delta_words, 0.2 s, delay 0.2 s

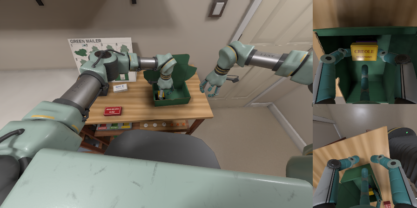R 305 481 402, 0 100 0, -70 0 -72, 33, tips 0 -24 146, 21 12 147, -21 12 146. L 51 557 449, 0 100 0, -57 0 82, 54, tips 0 38 147, 34 -21 147, -22 -13 144. Base. Head 6 56. Camera 1456, 0 84 55, 100 0 0

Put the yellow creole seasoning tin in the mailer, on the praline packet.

R right 0 tipaway 0 close 1t500500501i500500500m500501500 L near 1 open 7t500504500i503498500m496497500 B500500500
